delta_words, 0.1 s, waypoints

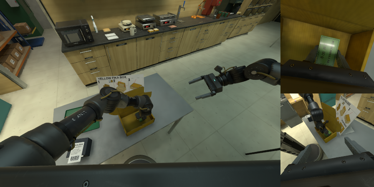R 329 426 382, -83 56 1, -1 -4 100, 110. L 2 767 372, -15 95 27, 89 0 46, 55. Base. Camera 807, 0 77 64, 100 0 0

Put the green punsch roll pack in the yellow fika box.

R down 1 near 1 tipaway 0 L down 10 tipaway 0 close 14 B500500500
